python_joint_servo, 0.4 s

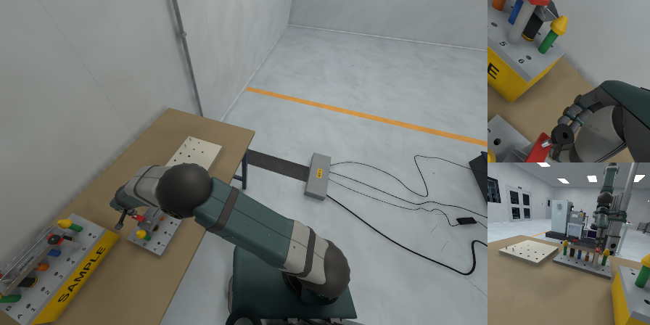R joints -69 54 81 8 0, 287 650 172, 0 0 -100, 35 94 0, 24, tips 15 28 124, 24 67 125, 6 67 125. Torso joints 775. Base. Head 0 54. Camera 13 174 898, 59 0 -81, 0 -100 0
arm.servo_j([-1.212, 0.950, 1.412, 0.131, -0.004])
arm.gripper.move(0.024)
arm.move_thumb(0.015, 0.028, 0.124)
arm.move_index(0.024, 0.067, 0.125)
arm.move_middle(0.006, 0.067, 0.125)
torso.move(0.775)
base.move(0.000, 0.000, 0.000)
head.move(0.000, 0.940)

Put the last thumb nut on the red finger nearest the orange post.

arm.servo_j([-1.219, 0.960, 1.408, 0.125, -0.001])
arm.gripper.move(0.009)
arm.move_thumb(0.017, 0.043, 0.120)
arm.move_index(0.023, 0.059, 0.123)
arm.move_middle(0.006, 0.060, 0.122)
